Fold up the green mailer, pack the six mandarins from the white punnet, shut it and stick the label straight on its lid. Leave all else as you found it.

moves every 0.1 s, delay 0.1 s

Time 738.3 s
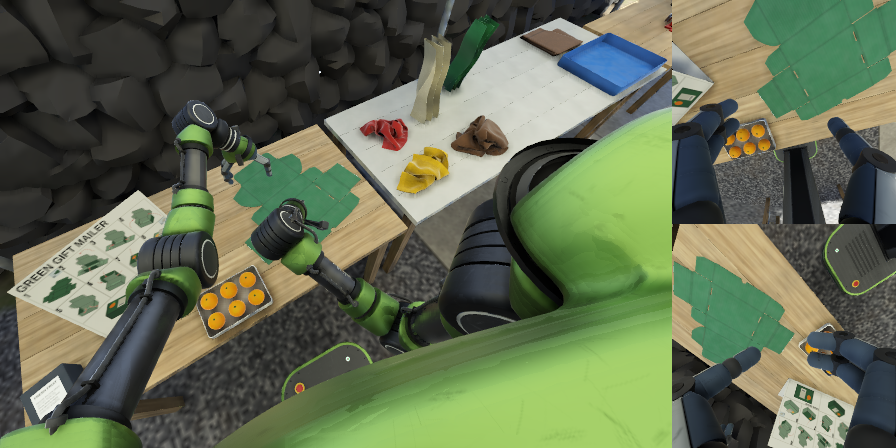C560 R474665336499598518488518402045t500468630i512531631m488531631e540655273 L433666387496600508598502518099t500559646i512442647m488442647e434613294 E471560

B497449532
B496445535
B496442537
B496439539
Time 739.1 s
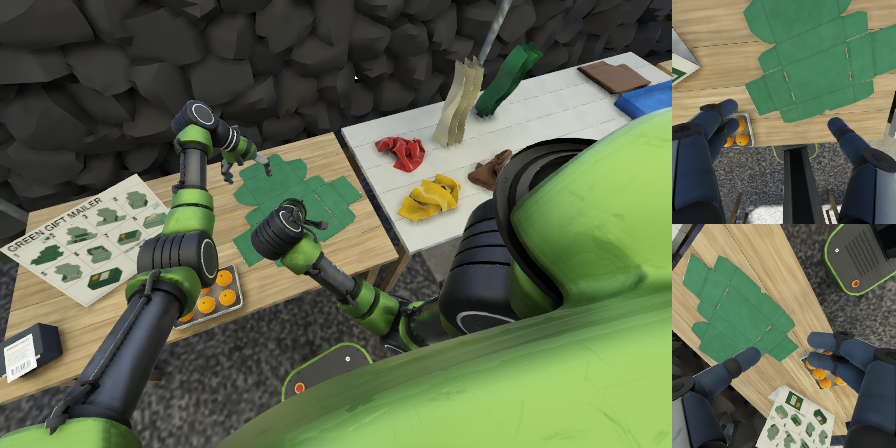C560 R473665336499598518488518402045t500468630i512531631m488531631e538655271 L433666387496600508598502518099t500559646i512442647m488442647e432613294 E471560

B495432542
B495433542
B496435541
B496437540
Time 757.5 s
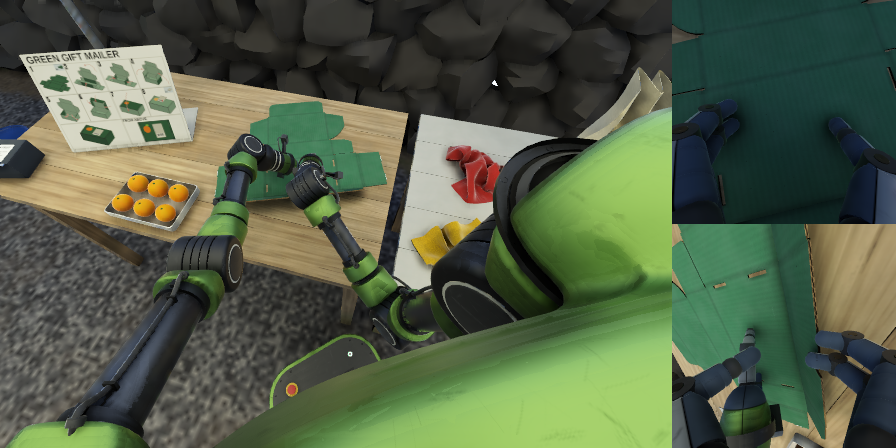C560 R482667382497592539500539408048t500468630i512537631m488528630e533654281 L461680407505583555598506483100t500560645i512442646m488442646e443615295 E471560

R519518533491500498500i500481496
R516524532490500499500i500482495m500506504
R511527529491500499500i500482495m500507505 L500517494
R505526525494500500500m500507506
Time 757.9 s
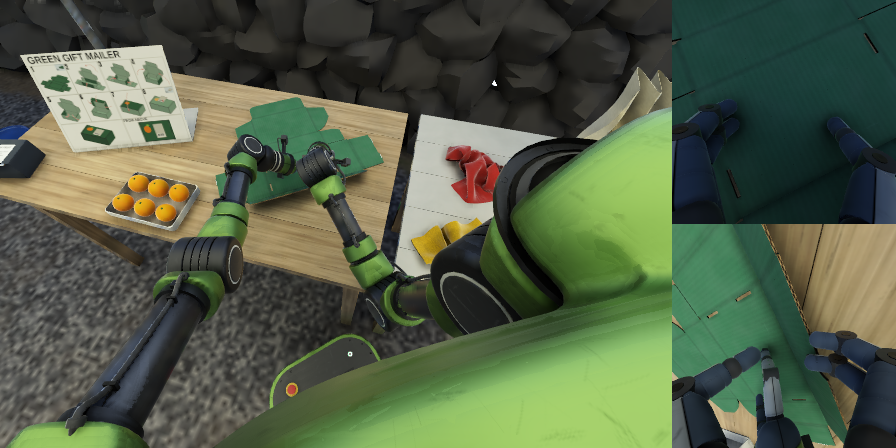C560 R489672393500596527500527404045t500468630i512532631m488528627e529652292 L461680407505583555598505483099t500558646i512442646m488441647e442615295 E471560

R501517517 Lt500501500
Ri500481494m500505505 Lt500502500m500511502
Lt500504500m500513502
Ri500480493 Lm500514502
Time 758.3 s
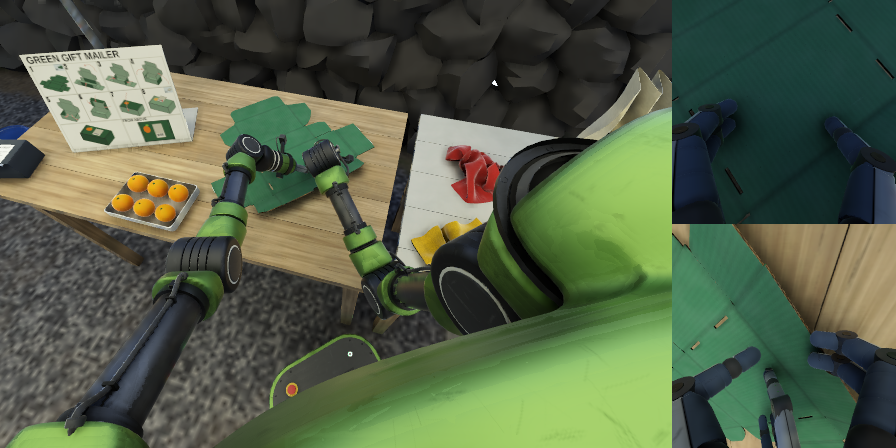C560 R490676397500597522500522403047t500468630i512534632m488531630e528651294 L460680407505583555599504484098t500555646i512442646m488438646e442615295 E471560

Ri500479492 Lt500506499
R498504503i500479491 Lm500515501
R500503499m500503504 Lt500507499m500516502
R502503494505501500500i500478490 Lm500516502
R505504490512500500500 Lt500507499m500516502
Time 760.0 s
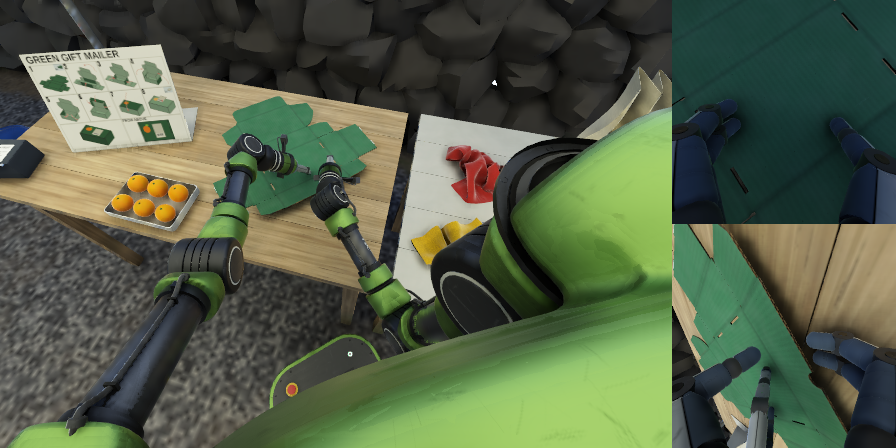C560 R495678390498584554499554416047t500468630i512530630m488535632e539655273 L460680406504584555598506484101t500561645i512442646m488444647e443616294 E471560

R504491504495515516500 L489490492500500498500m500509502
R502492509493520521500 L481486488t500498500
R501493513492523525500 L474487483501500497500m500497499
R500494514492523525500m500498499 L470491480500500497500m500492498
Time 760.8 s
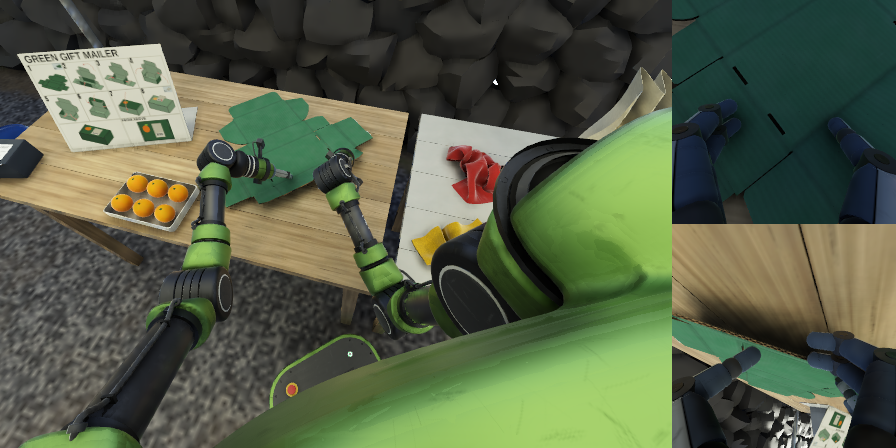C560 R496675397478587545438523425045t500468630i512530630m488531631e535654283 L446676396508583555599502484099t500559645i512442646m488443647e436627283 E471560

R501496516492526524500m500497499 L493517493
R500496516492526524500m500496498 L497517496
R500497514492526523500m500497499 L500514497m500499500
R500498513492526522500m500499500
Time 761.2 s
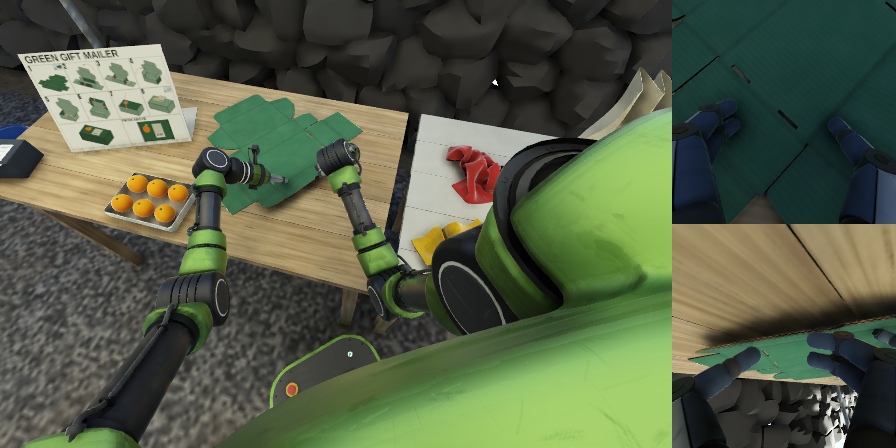C560 R495673404465582546413490451045t500468630i512530630m488529630e531651294 L443680395507583556599502484099t500559645i512442646m488443646e434629281 E471560

R499499514492527522500m500501500
R500500515492527522500
R501501514492527522500m500501500
R502500514492527522500 Lt500500501m500499501
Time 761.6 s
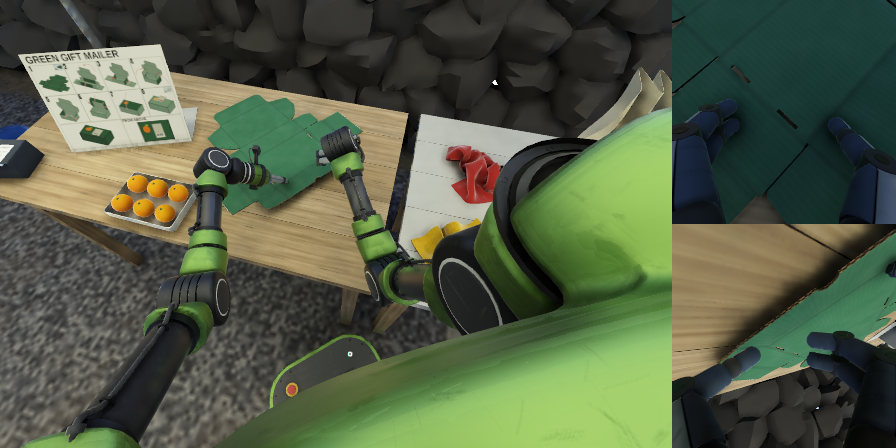C560 R495673410459576551409462484045t500468630i512530630m488530630e530649301 L443680395507583556599503484100t500559645i512442646m488442646e434628282 E471560

R502500513492527521500
R502500513491528520500
R503501511491529519500
R503500511491529519500
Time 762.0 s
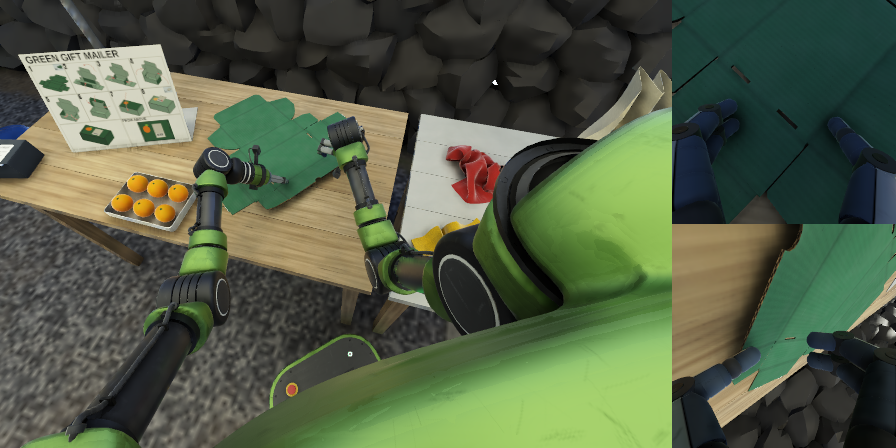C560 R496673414459571557420442515045t500468630i512530630m488530630e530647305 L443680395507583556599503484100t500559646i512442646m488442646e434628282 E471560

R503501510490529518500
R504501511490529518500 Lm500498501
R505502511490529518500
R505502511490528518500
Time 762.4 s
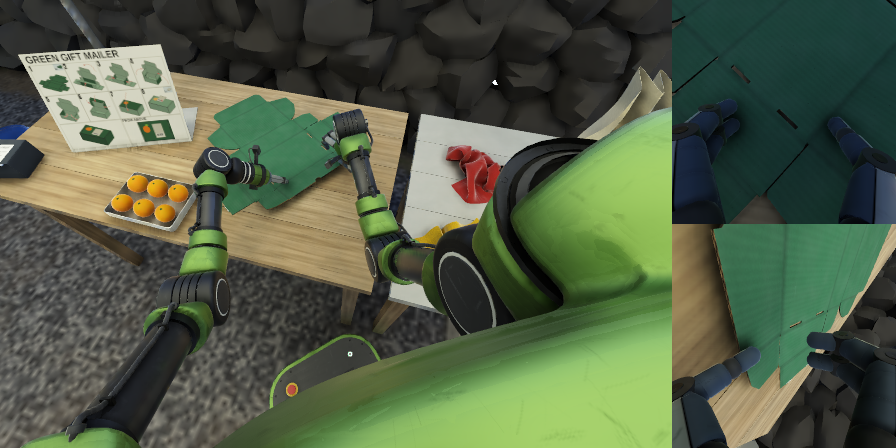C560 R498673419466569563451429551045t500468630i512530630m488530630e530644312 L443680395507583556599503484100t500559646i512442646m488442646e434628282 E471560

R505502510490529518500
R506501510489529518500 Lt500501500m500498501
R506502508489529517500
R507502507488529516500
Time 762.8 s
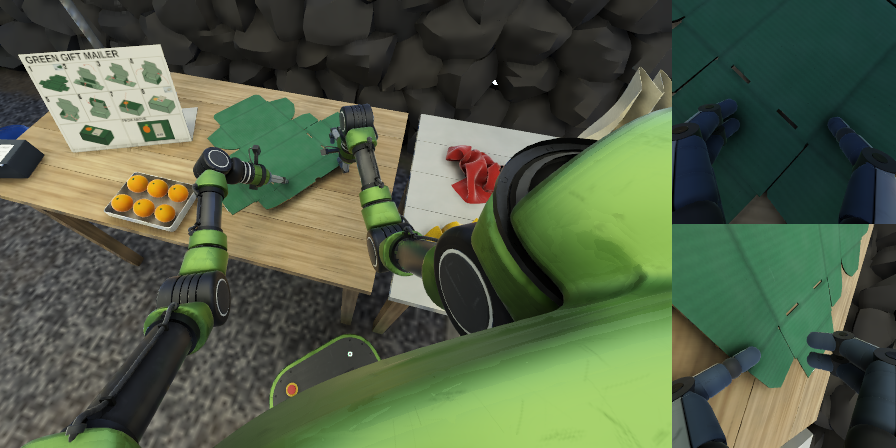C560 R500674422472571565485430569045t500468630i512530630m488530630e531643315 L443680395507583556599503484100t500559646i512442646m488443646e434629282 E471560

R506503506487529516500
R506503505485529515500
R508504504484529514500 Lm500497501
R509505502483528514500
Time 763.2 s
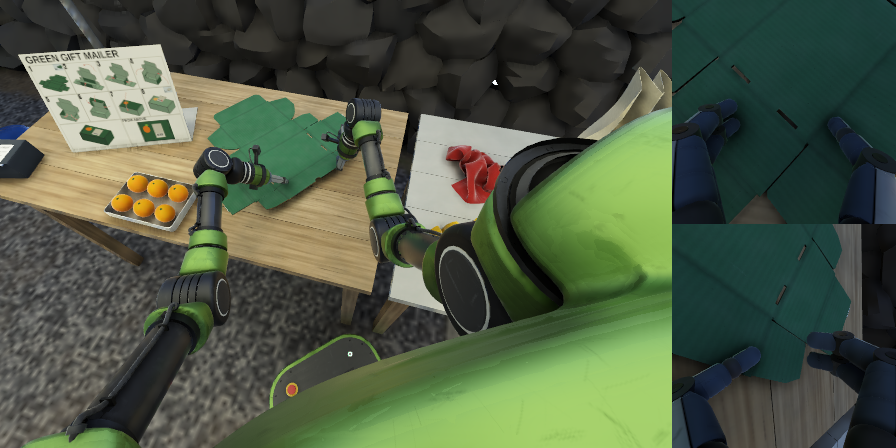C560 R503675424481577561525443579045t500468630i512530630m488530630e532640320 L443680395507583556599503484100t500559646i512442646m488443647e434629282 E471560

R511505501482528513500 Lt500501499
R512505499481527513500
R513505498480526512500
R514505496479526511500
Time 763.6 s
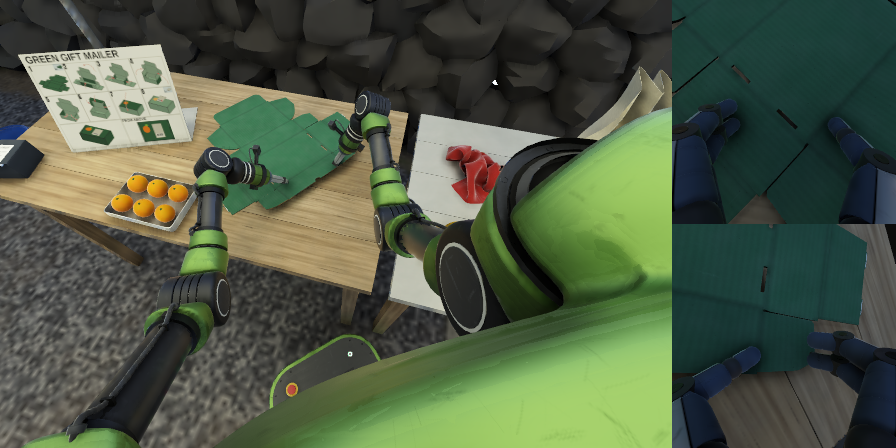C560 R507677424487587548559468574045t500468630i512530630m488530630e534637325 L443680395506583556599503484100t500559645i512442646m488442647e434629281 E471560

R515504495477525510500
R515503494476524510500 Lt500501500m500497500
R516502492475523510500 Lm500496500
R516501490473522509500
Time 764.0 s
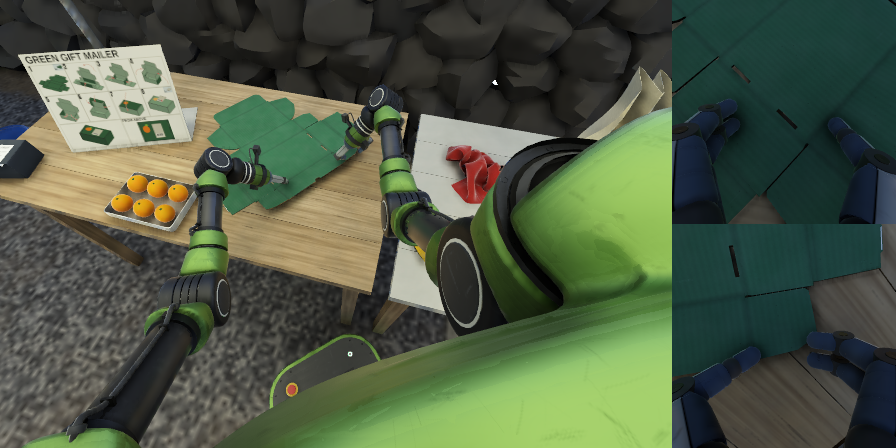C560 R513679421486596522584500554045t500468630i512530630m488530630e539631332 L443680395506583556599503484100t500559645i512442646m488442647e434629281 E471560

R519499485471519509500
R519496483472515508500
R514497486481509506500
Lt500501501
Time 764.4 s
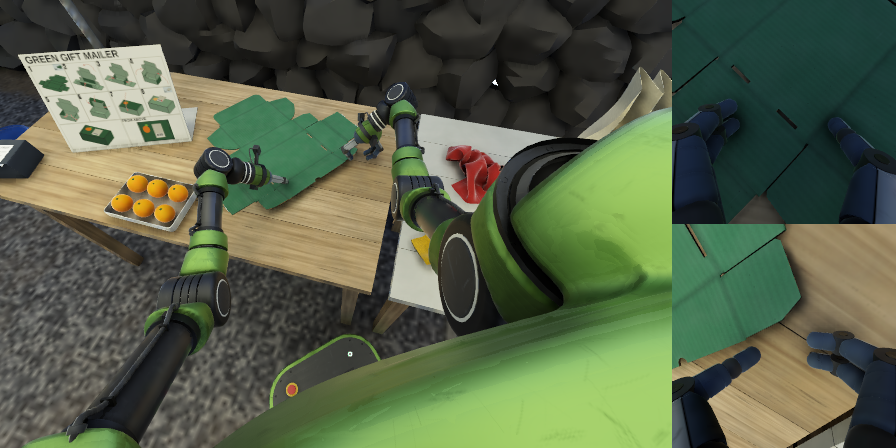C560 R519679416478598496592522534045t500468630i512530630m488530630e543626337 L443680395506583556599503484100t500559645i512442646m488442647e434629281 E471560

hold
hold
Lm500496500
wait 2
R499500499
hold
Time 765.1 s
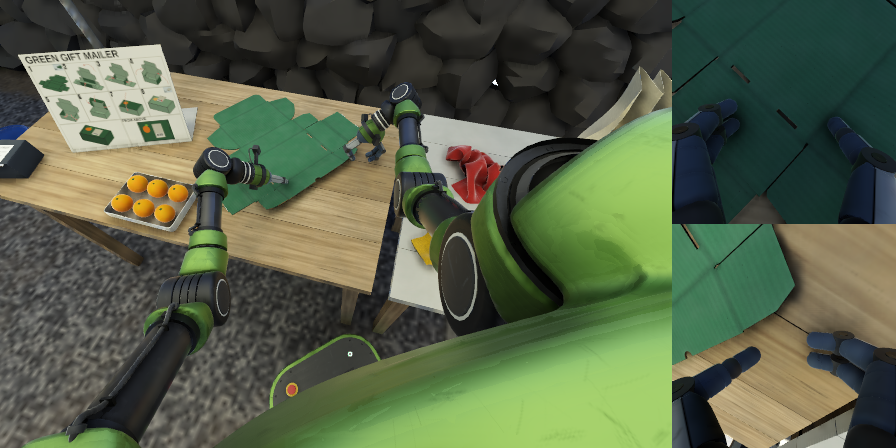C560 R520679415477597492592524531045t500468630i512530630m488530630e544625338 L443680395507583556599503484100t500559646i512442646m488442647e434629281 E471560

Lt500502499
hold
R499500499
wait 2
R498499510507499503500
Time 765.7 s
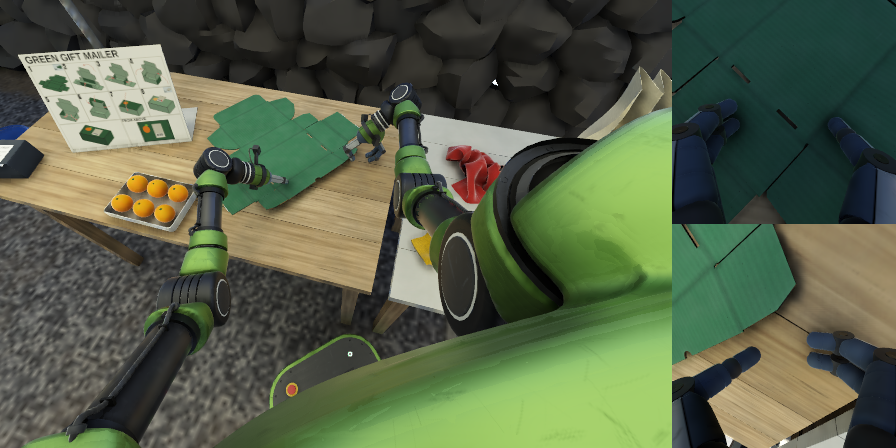C560 R520679415477597492592524531045t500468630i512530630m488530630e544625338 L443680395506583556599503484100t500559645i512442646m488442647e434629281 E471560

R497498525518499507500
R495498538528499511500 Lm500495500
R494499543532500513500
R490501540529500512500
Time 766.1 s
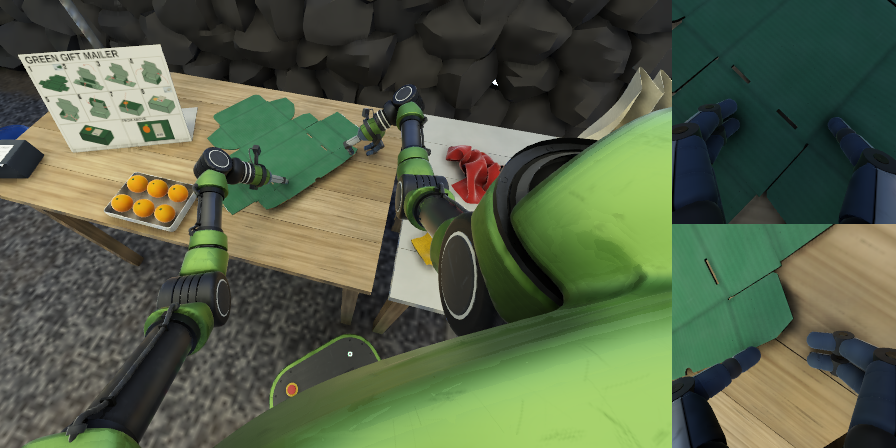C560 R518678426466592518589525539045t500468630i512530630m488530630e546626337 L443680395506583556599503484100t500559645i512442646m488442647e434629281 E471560

R484504532521500509500
R479507521513500505500
R477508510
R481507499
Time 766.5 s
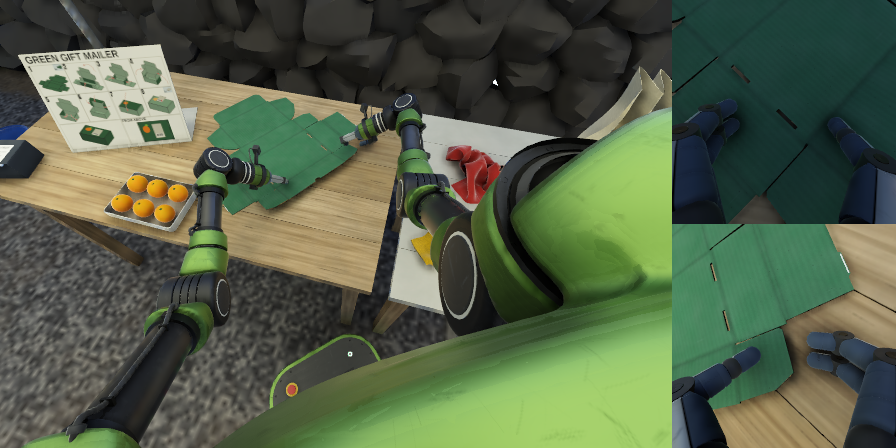C560 R511680436459584536586524544045t500468630i512530630m488530630e545625338 L443680395506583556599503484100t500559645i512442646m488442647e434629281 E471560

R489504489501502500500
R498503480500505500500 Lt500502500
R505501474500508500500
R509501470500510500500
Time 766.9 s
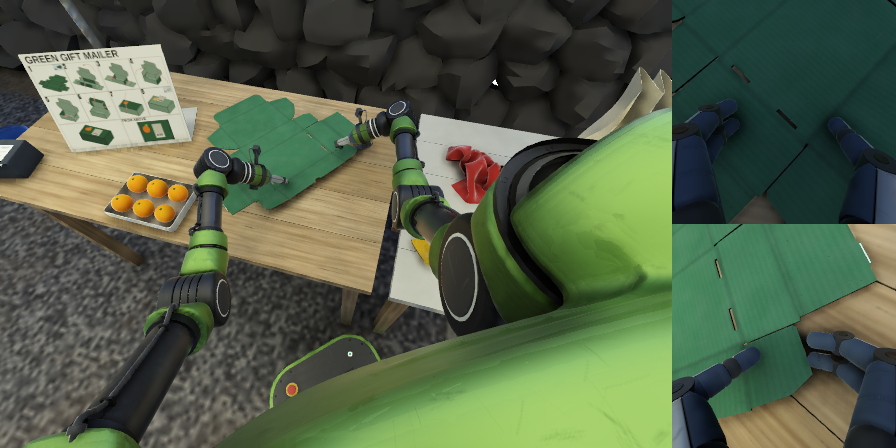C560 R510681431461583539589523540046t500468630i512530630m488532631e544633330 L443680395506583556599503484101t500559645i512442646m488441646e434629281 E471560

R510500467500511500500
R509500467500511500500m500499500
R508500467500511501500
R507500467500510500500 Lm500498500
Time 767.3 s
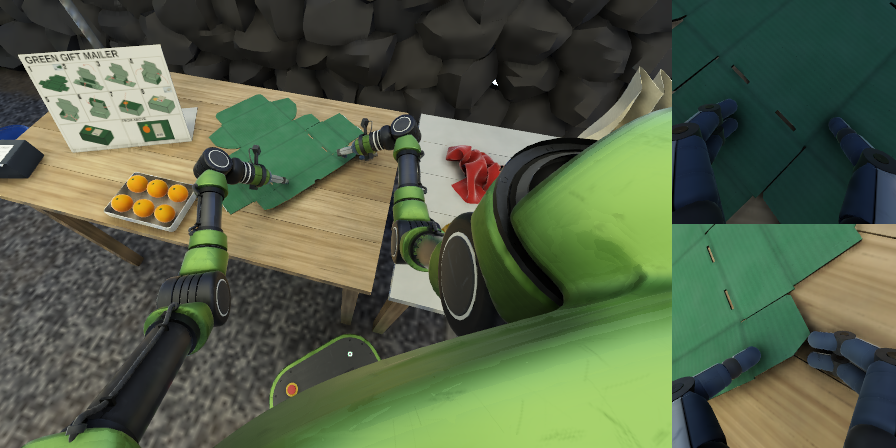C560 R513682421465583543593524529046t500468630i512531631m488531630e544642318 L443680395507583556599503484102t500560645i512442646m488440646e434629281 E471560

R506500467500510500500 Lt500501500
R504500474500508500500
R502500485
Lm500499501
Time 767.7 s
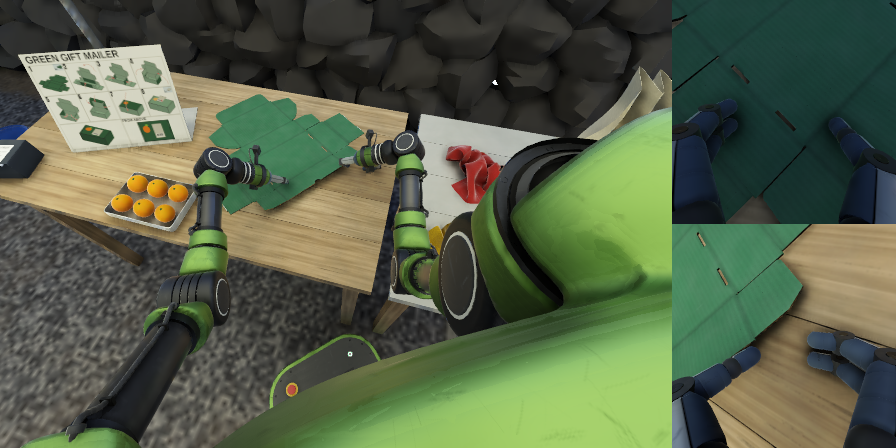C560 R516682410470583547595524518046t500468630i512531630m488531630e543649303 L443680395507583556599503484102t500560645i512442646m488440646e434628282 E471560

hold
R499500500 Lt500500501m500500501
Lt500500501
Lt500499500m500500501
R498499499501498498500
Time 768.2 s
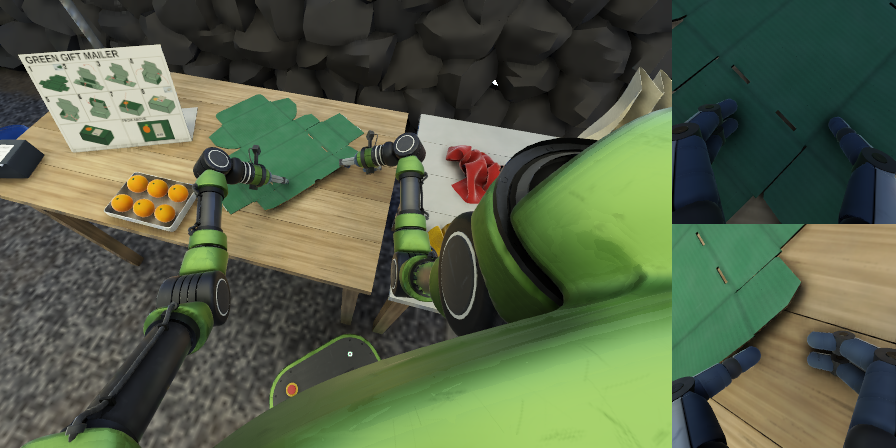C560 R516681410470583547595524518046t500468630i512531630m488531630e543650301 L443680395507583556599503484102t500560646i512442646m488440646e434628282 E471560

R496498498506491493500 Lm500501501
R492496496512484486500
R490496495516479483500
R489495494517477481500 Lm500502501
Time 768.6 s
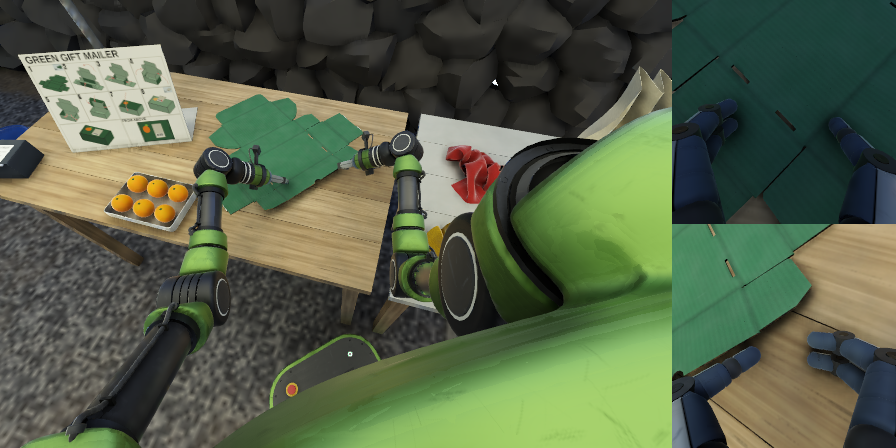C560 R514681409473582551594512531046t500468630i512531630m488531630e542650301 L443680395507583556599503484102t500560645i512442646m488440646e434628282 E471560

R488495494516476481500
R488495494516476481500 Lm500503501
R488496494515476482500
R489496494515476482500 Lt500498500
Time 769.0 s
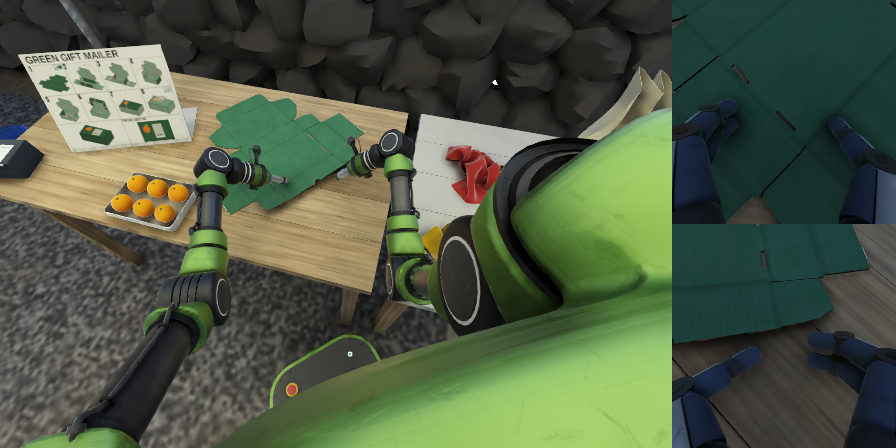C560 R510679407475575561578478559046t500468630i512531630m488531630e540650299 L443680395507583556599503484102t500560645i512442646m488440646e434628282 E471560

R490496494515475482500 Lm500503502
R491496493515475482500 Lm500504502
R491497493515475482500
R490498493515475483500
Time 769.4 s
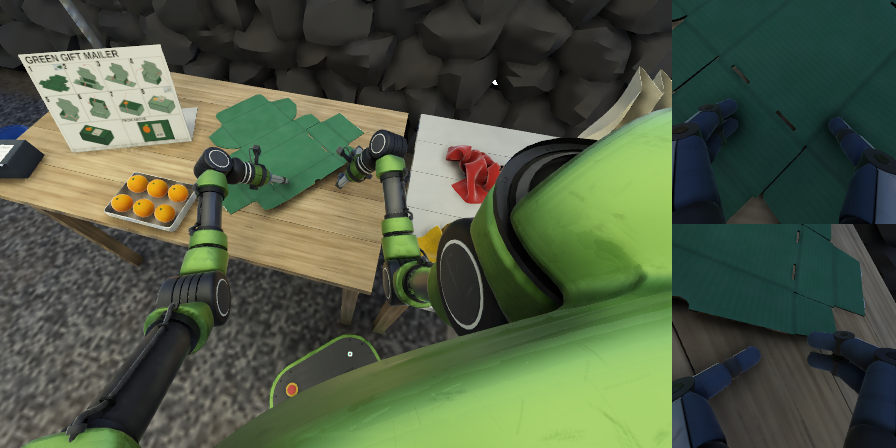C560 R507677405472569566549451572046t500468630i512531630m488531630e538651297 L443680395506583556599503484101t500559645i512442646m488441646e434629282 E471560

R490499494514474483500 Lt500498501
R490499495513473483500 Lm500505502
R490500498512473483500
R490500501511473483500
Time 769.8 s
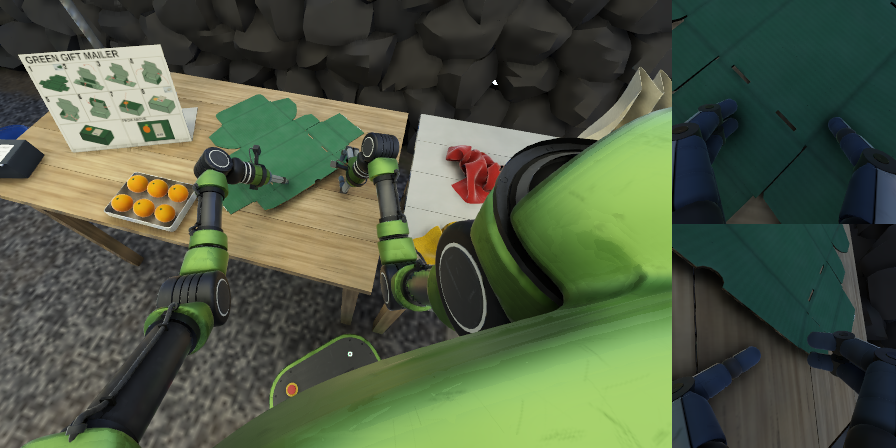C560 R503677403463565567512432572046t500468630i512531630m488531630e537651296 L443680395506583556599503484101t500559646i512442646m488441647e434629282 E471560

R490501504510472483500 Lm500505502
R489502505509472482500
R489502506507472481500 Lm500506501
R490502505505475482500
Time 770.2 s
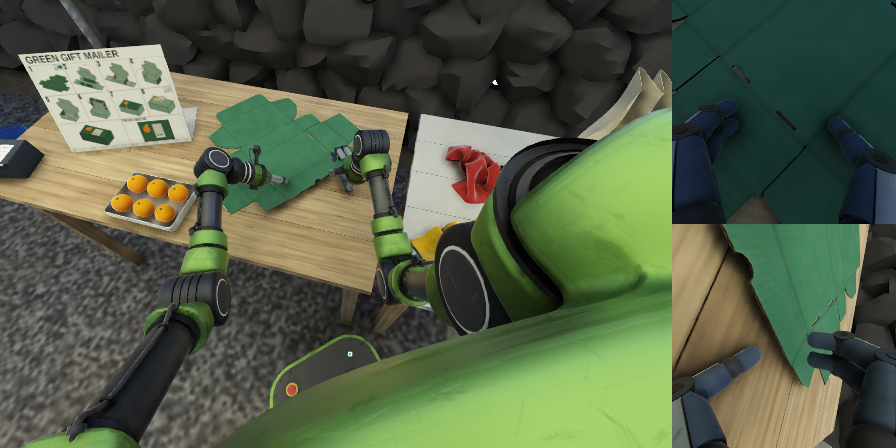C560 R499678405455566560472426561046t500468630i512531630m488531630e535650300 L443680395506583556599503484101t500559646i512442646m488441647e434629282 E471560

R493500504503483488500
hold
Lm500506502
hold
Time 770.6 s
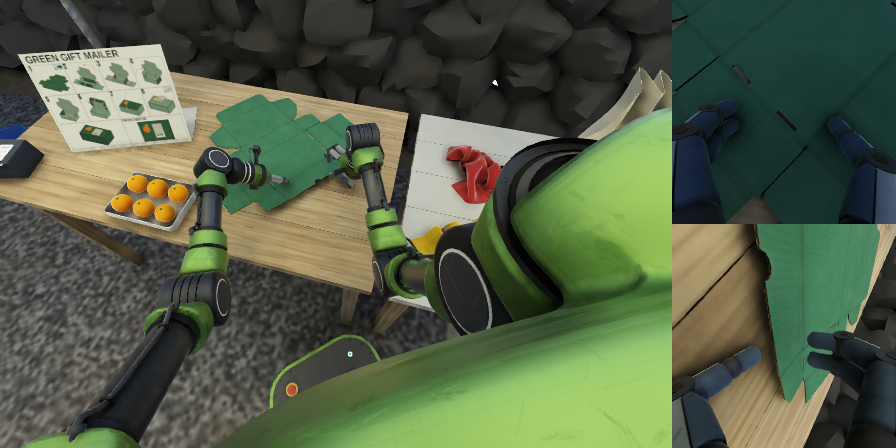C560 R498678406454570555456428554046t500468630i512531630m488531630e534649303 L443680395506583556599503484100t500559646i512442646m488441646e434629282 E471560

hold
R496502504
R492505509 Lm500507502
R490505511
R491504510
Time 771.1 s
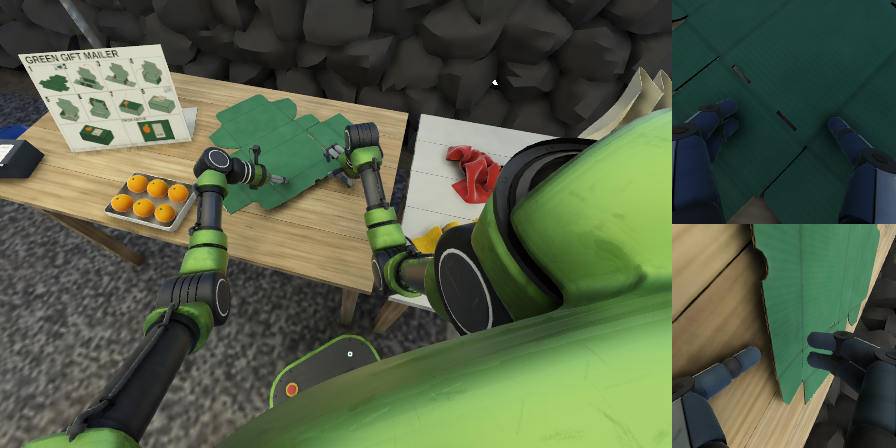C560 R497679407454569555456428554046t500468630i512531630m488531630e533648304 L443680395506583556599503484100t500559646i512442646m488441646e434629282 E471560

R492501510
R492501509
R491501509 Lt500499500
R492501508
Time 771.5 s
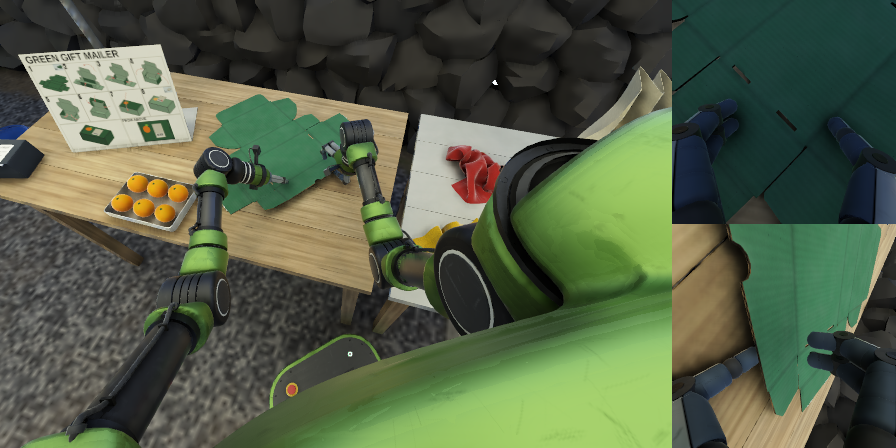C560 R494679411454570555456428554044t500469629i512531630m488531630e532647308 L443680395506583556599503484100t500559646i512442646m488441646e434629282 E471560

R494501506 Lm500508502
hold
hold
Rt500498501
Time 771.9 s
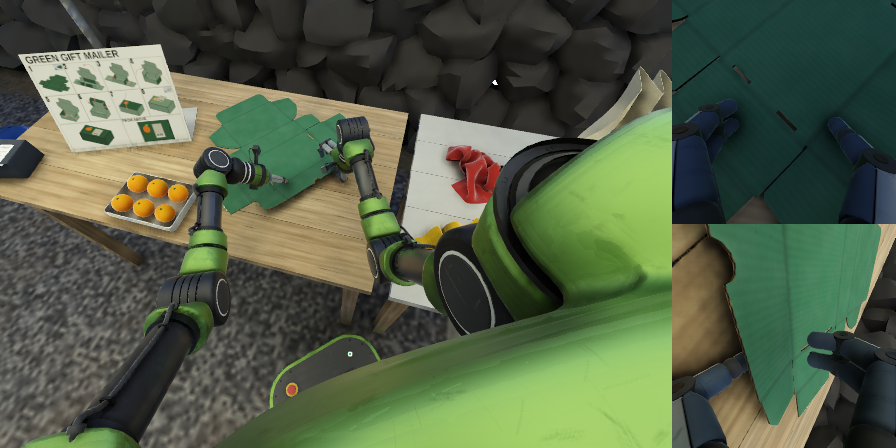C560 R492679413454570555456428554044t500469629i512531630m488531630e531645310 L442680395506583556599503484100t500559645i512442646m488441647e434629282 E471560

hold
Rt500499501i500496500m500496500
Ri500495500m500495500 L500509497498501496500t500499500
Ri500495500m500495500 L500508497498501495500m500508502
Ri500495500m500495500 L500507498498500494500
Ri500495500m500495500 L500506498498500493500t500501500m500508502
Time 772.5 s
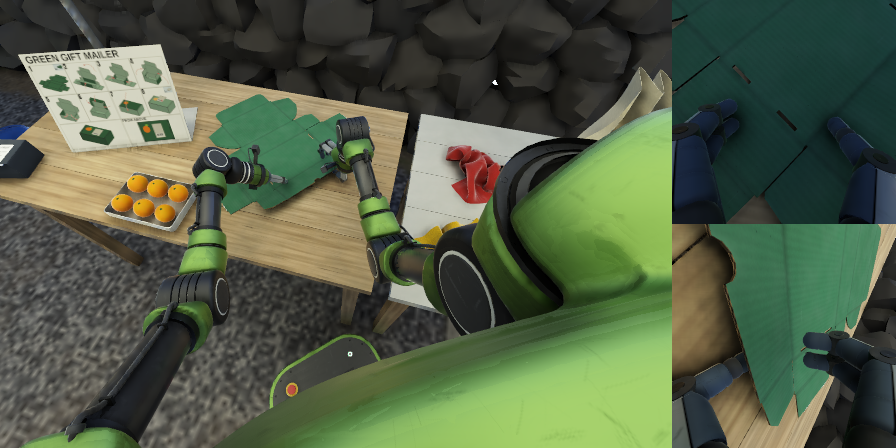C560 R492679413454570555456428554039t500470629i512525630m488525630e531645310 L442680395508583555599502484099t500558645i512442646m488442647e434628282 E471560

Ri500495500m500495500 L500505498498500492500
Ri500495500m500495500 L500505497498501492500
Ri500495500m500495500
Ri500495500m500495500 L501507497499500495500
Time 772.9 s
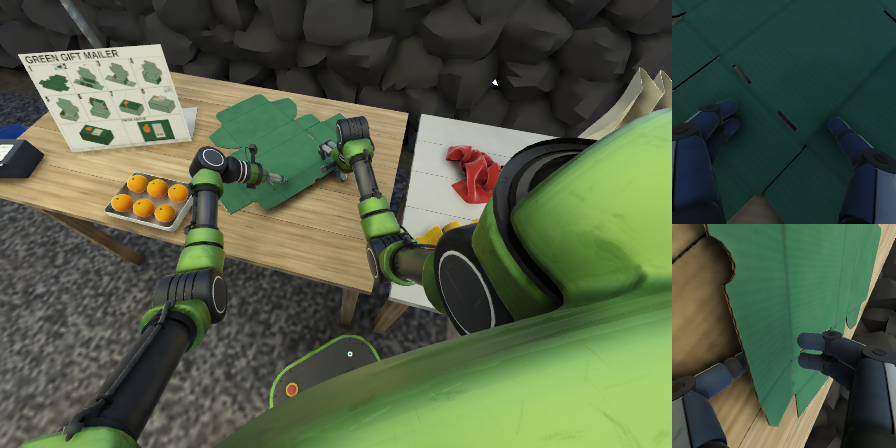C560 R492679413454570555456428554034t500470629i512520630m488520630e531645310 L442679395512583555599497483100t500559646i512442646m488442647e433628282 E471560

Ri500495500m500495500 L502507498
Ri500495500m500495500
Ri500495500m500495500
Ri500495500m500495500
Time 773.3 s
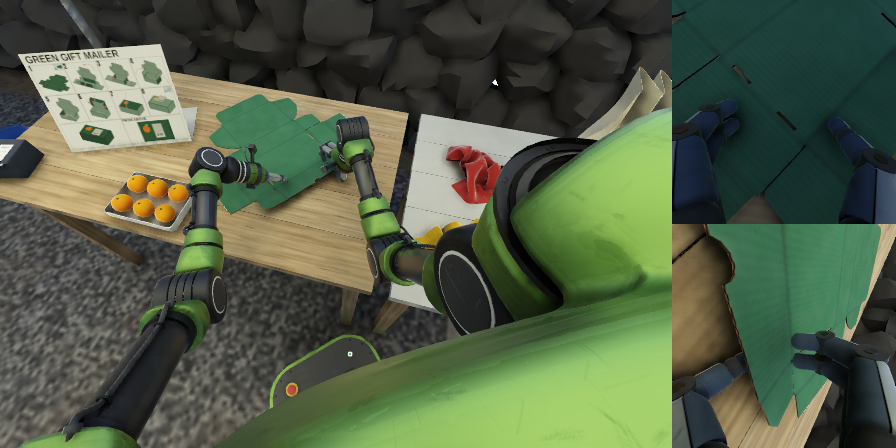C560 R492679413454570555456428554028t500470629i512515630m488515630e531645310 L442679395512583555599496484100t500559646i512442646m488442647e433628282 E471560

Ri500495500m500495500 Lm500508501
Ri500495500m500495500
Ri500495500m500495500
Ri500495500m500495500
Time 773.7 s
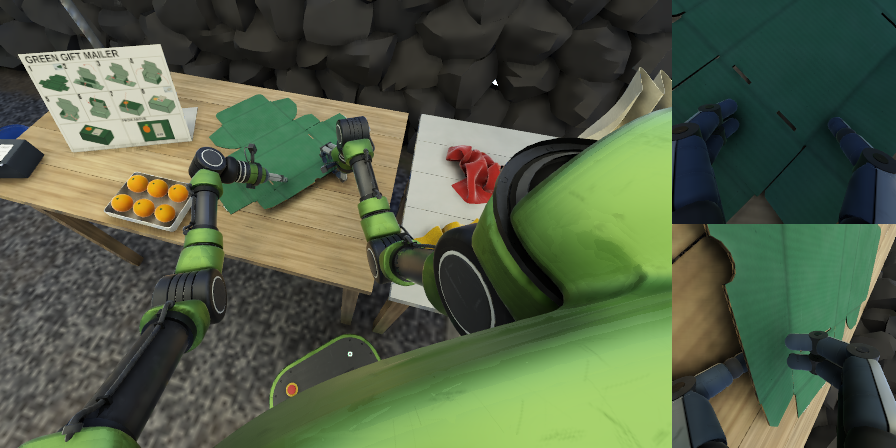C560 R492679413454570555456428554022t500470629i512508631m488508630e531645310 L442679395512583555599496484100t500559646i512442646m488442646e433628282 E471560

Rt500501500i500500499m500500499
Rt500507498i500497498m500497498
Rt500515494i500492495m500492495 Lm500509502
Rt500520489i500487492m500487492
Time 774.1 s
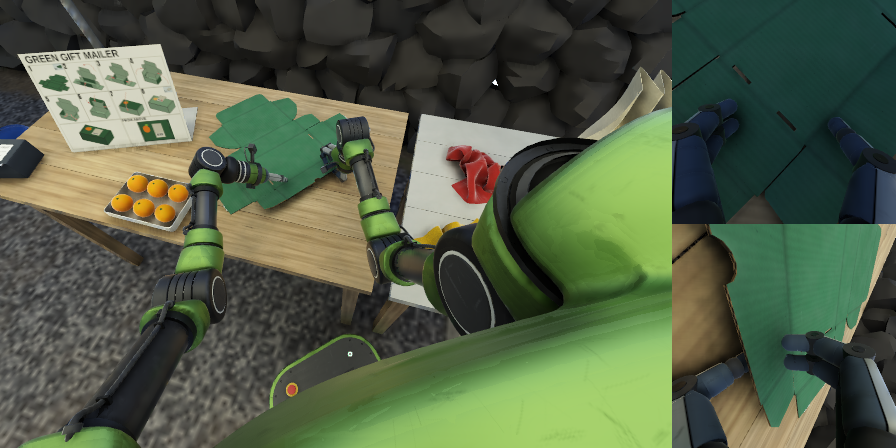C560 R492680413454570555456428554012t500475627i512504629m488504629e531645310 L442679395512583555599496484100t500559646i512442646m488442646e433628282 E471560

Rt500517490i500488493
Rt500514493i500489495m500488494
hold
Ri500488494
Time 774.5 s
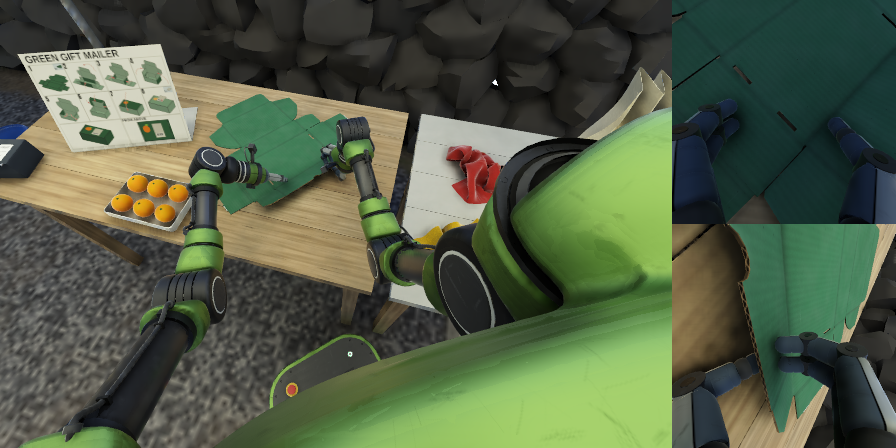C560 R492679413454569556456428553001t500482625i512500627m488500628e531645309 L442679395512583555599496484100t500559646i512442646m488442646e433628282 E471560

R502501490500504499500m500488493
R504501478500509499500
R505502467499514499500m500488492
R504502462499516500500
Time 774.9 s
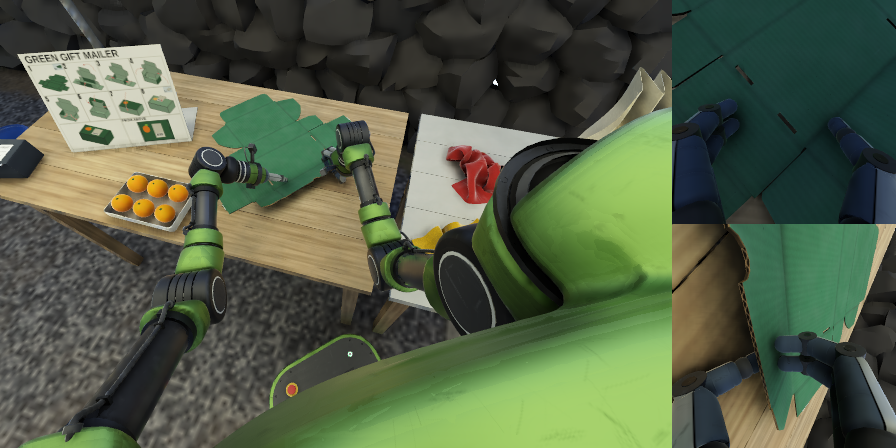C560 R493679409458569559460427556001t500482626i512500628m488500628e531647306 L442679395512583555599496484100t500559646i512442646m488442646e433628282 E471560

R502502461499516500500t500515491i500487492m500487491 L501507497m500508502
R500502461499516500500
R498502461499516499500
R497502461499516499500
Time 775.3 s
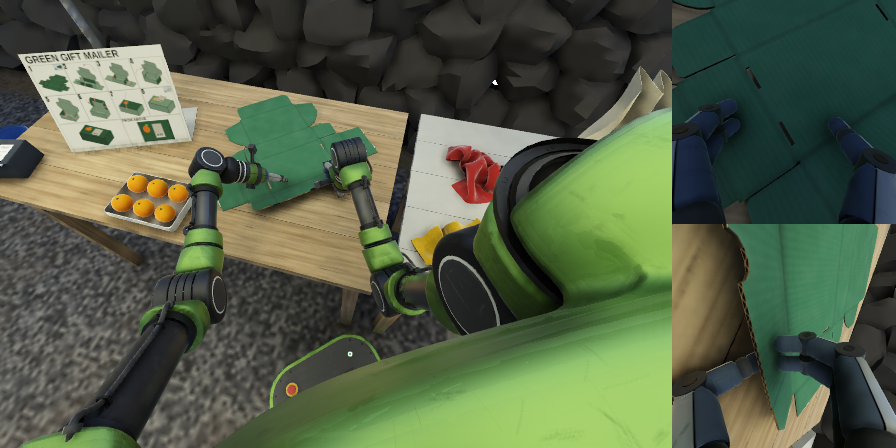C560 R494679395472569567473427563001t500482626i512500628m488500628e533652291 L442679395512583555599496484100t500559646i512442646m488443647e433628282 E471560

R495502461499516500500 Lm500507502
R493502461499516500500
R491502462499516500500
R489502462498516499500 Lm500506502
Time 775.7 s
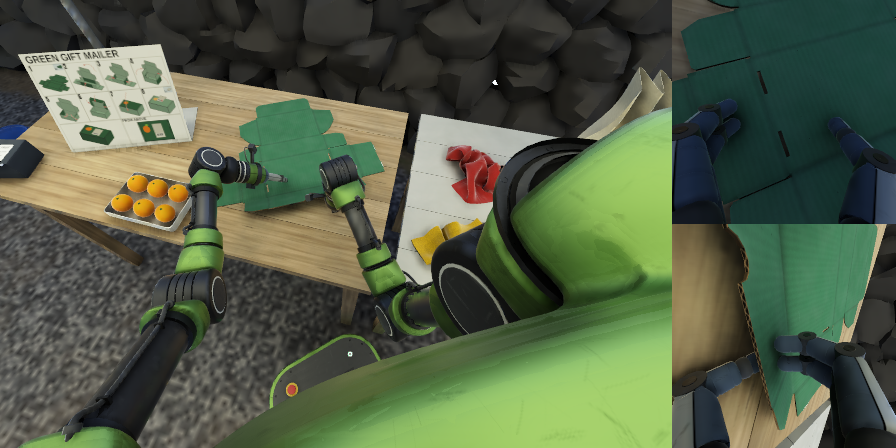C560 R493679383483568571484427567001t500482626i512500628m488500628e535654283 L442679395512583555599496484099t500559646i512442646m488443647e433628282 E471560

R488502463498516500500
R487502464499516500500
R490502473499512500500
R494502484 Lm500505501
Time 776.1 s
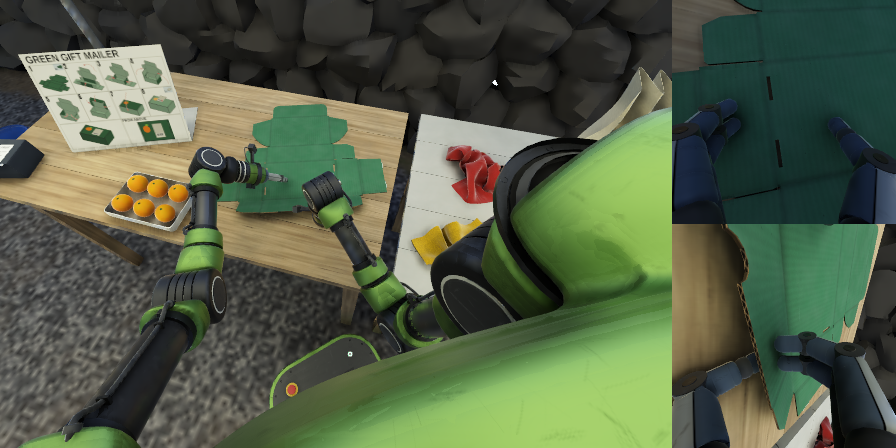C560 R489679370498568573499427568001t500482626i512500628m488500628e537655275 L442679395512582555599496484099t500559646i512442646m488443647e433628283 E471560

hold
R499502497 Lm500504501
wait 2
L503501499498499497500m500503501
Rt500514492m500486490 L506492500497498498500
